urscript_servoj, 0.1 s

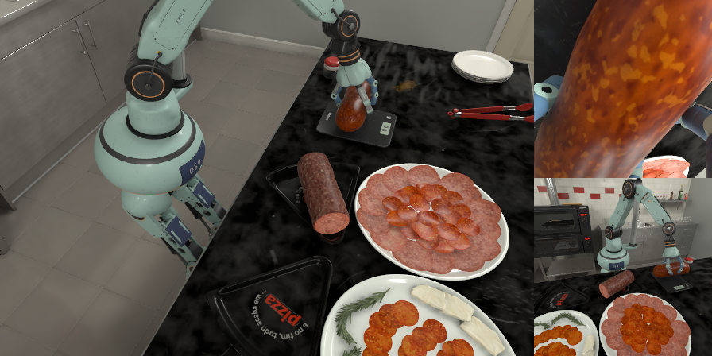R joints -30 24 103 -27 30 51, 503 247 78, 36 3 -93, 93 -2 36, 72, tips 0 -60 146, 23 27 144, -23 27 144. Torso joints 267. Camera 592 -713 733, -26 64 -72, 93 37 -1
servoj([-0.5185, 0.4102, 1.7916, -0.4660, 0.5177, 0.8866])
rq_move(127)
set_thumb([0.000, -0.060, 0.146])
set_index([0.023, 0.027, 0.144])
set_middle([-0.023, 0.027, 0.144])
set_torso([0.267])

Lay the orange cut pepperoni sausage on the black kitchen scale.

servoj([-0.5110, 0.4090, 1.7937, -0.4239, 0.5147, 0.8489])
rq_move(153)
set_thumb([0.000, -0.019, 0.138])
set_index([0.000, 0.000, 0.130])
set_middle([-0.001, 0.000, 0.130])
